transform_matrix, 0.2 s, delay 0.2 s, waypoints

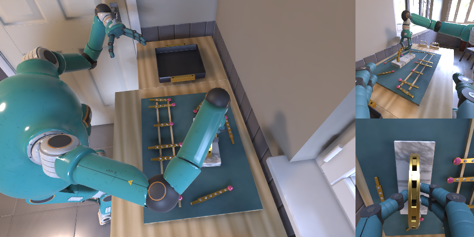R 558 -301 117, 4 11 -99, -94 34 0, 11, tips 0 -15 145, 12 13 146, -12 12 146. L 422 162 250, 13 -97 -22, -99 -12 -4, 126, tips 0 75 145, 12 -74 147, -12 -74 147. Base. Camera 265 -666 853, 24 53 -81, 90 -44 -2
right matrix: -0.336 -0.941 0.043 0.558 -0.934 0.339 0.113 -0.301 -0.121 -0.002 -0.993 0.117; gripper: 0.011; thumb: 0.000 -0.015 0.145; index: 0.012 0.013 0.146; middle: -0.012 0.012 0.146
left matrix: -0.013 -0.992 0.128 0.422 -0.226 -0.122 -0.966 0.162 0.974 -0.041 -0.223 0.250; gripper: 0.126; thumb: 0.000 0.075 0.145; index: 0.012 -0.074 0.147; middle: -0.012 -0.074 0.147
base: 0.000 0.000 0.000

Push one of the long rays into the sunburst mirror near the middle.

right matrix: -0.334 -0.941 0.045 0.559 -0.935 0.337 0.112 -0.300 -0.121 -0.004 -0.993 0.114; gripper: 0.000; thumb: 0.000 0.005 0.136; index: 0.012 0.000 0.141; middle: -0.012 -0.001 0.141
left matrix: -0.013 -0.992 0.128 0.421 -0.226 -0.122 -0.967 0.162 0.974 -0.042 -0.222 0.250
